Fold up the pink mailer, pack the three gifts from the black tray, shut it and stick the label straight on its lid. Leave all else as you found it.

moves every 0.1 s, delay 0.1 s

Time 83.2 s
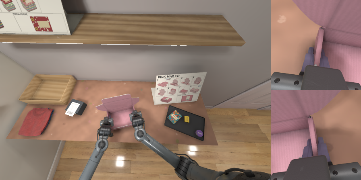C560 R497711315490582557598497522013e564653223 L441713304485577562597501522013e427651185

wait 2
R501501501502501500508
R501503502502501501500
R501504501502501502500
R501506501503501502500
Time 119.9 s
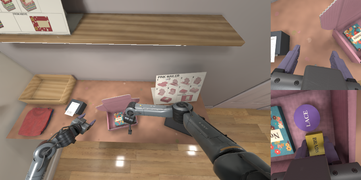C560 R488717296497599511598500522037e560623287 L416678294509577563586526455076e394632175

hold
hold
hold
R500498500
R500486500 L502499501
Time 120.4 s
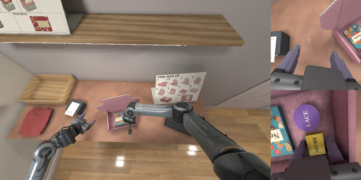C560 R488717296497599511598500522048e560623287 L416678294509577563586526455076e394632175

R500472501 L504499503
R501459501 L505498504
R503452502501498500500e504478517 L506497505
R511456505505493500500e510468523 L507497505500499500500
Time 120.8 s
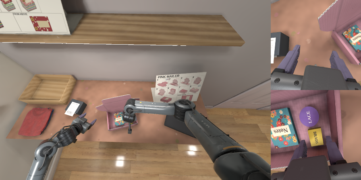C560 R488703296497599512597501522048e562620290 L418677295509577563586526455076e394633177

R520465508509489501500e519463523 L508498505
R524476508511486501500e524466518 L508498504
R524484508511485501500e526474511 L507497505
R522488510511486501500e531484505 L506497505
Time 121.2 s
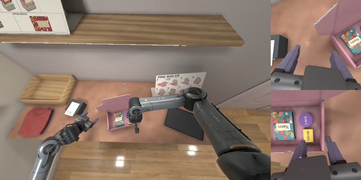C560 R496689299492597525592497539048e569606299 L421676297509577563586526456076e395634179

R521488511511486501500 L507498504
R518488514511485502500e537493495 L507498504
R515487517512485502500 L507498504
R512486519512486501500 L507498504
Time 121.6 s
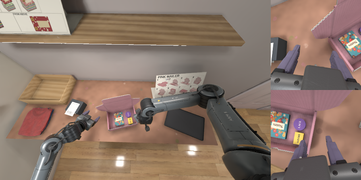C560 R505684305483591538581491558048e584600300 L424675299509577563586526456076e397636182

R508484521511486501500 L507497505
R506484523511485502500 L507497506
R506484523511485502500 L507498505
R504487520510487502500 L506499503
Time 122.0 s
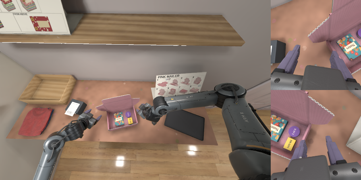C560 R509677314472583549567481571048e599594297 L427674301509577563586526456076e398637185

R502489516508490501500 L504498503
R501494509505495501500
R500498503
hold
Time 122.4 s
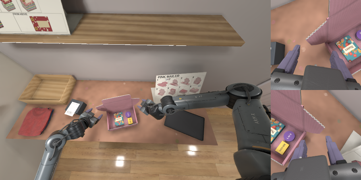C560 R510673320465577553559474577048e608589294 L429673302509577563586526456076e399638187

hold
hold
R500500499e503508495
Re508518489
R500501499e510525484
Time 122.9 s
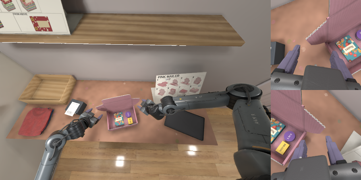C560 R510673320465577553559475577048e609591293 L428673302509577563586526456076e399638187

Re509526483
Re508525483
Re506525482
R500500500500500500500e505525481
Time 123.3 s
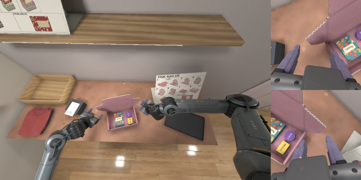C560 R510673319465577553559475577048e613601286 L429673302509577563586526456076e399638187

Re503524481
Re502524480
Re501524479
R500500500500500500500e499524479
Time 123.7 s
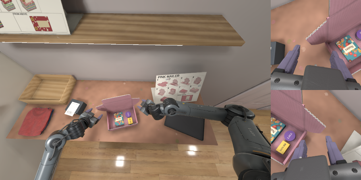C560 R510673320465577553559475577048e614612277 L428673302509577563586526456076e399638187

Re497525478
Re496525476
R499499500e494525475
Re492525474
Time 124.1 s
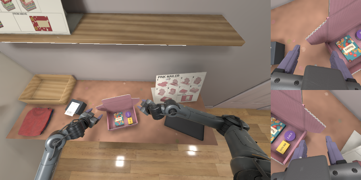C560 R510673320465578552559475577048e613623268 L429673302509577563586526456076e399638187

Re490525472
Re488524471
Re486523470
Re483523469
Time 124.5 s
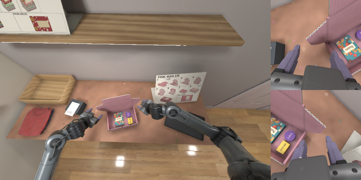C560 R510673320465578552559475577048e609634255 L428673302509577563586526456076e399638187

Re481521470
Re487513480
R500500500
hold
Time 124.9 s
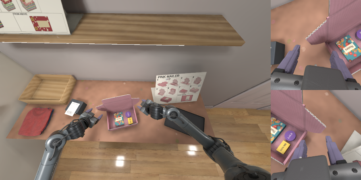C560 R510673319465578552559475577048e602643243 L428673302509578563586526456076e399638187

hold
hold
R498500508500500500528 L498501507500499500500
R495501516500499500500 L496501515
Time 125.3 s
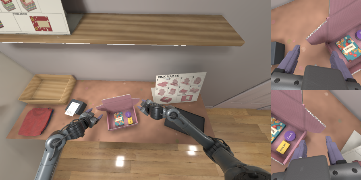C560 R510673320465577553559475577048e602643243 L428673302509577563586526456076e399638187

R491500523 L497501523
R488501524 L499502526
R486501519 L504501523
R484501510 L509500515
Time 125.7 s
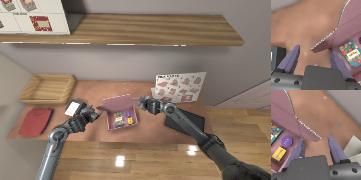C560 R506674328464577552558475577065e596644249 L428674311508577563586526457076e401639195

R483501502 L515500508
R482500498 L517500505
R485500496 L515500504
R488500497 L512500503
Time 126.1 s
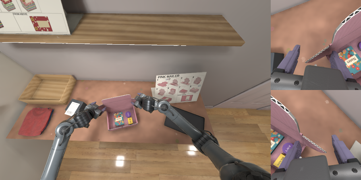C560 R499674331464578552558475577076e590644253 L433674316508577563586526457076e404640200

R494500498
R498500499 L502500501
hold
R500500500
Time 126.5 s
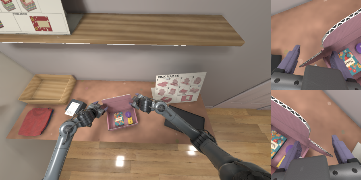C560 R496674330464577552558475577076e589644254 L436674317508577563586526457076e405641201

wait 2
R500500499500500500460 L500500499500500500460
R500500498500500500460 L500501498500500500460
R501501496500500500460 L501501496500500500460
R502502493 L502501493
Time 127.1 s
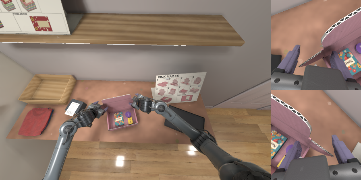C560 R496674329464577552558475577076e589644254 L436674316508577563586526457076e405641201

R504503486500500500460 L503503486
R505505479499500500460 L504504480500500500460
R504508474499499500460 L506507474499500500490
R503510474 L507508475499500499490
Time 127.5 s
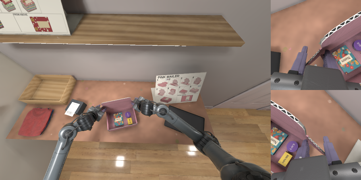C560 R498674324465577553559474577032e593644251 L437675311508577563586526457037e404641195

R502507485 L505505485500500499464
L502502495500500500500
R501501501
hold
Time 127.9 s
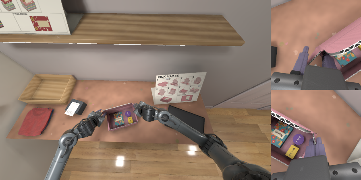C560 R499676317464577552558475578005e598643249 L439676304508578563586526457029e403641189

hold
hold
L498499501501499500497
Re495506488
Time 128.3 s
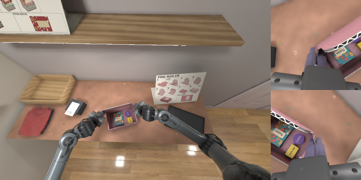C560 R499676317464578551558475578005e597643249 L440677304509578562586525456007e403641189

Re486513474
R500500500e482515468
Re480513469
Re479511470
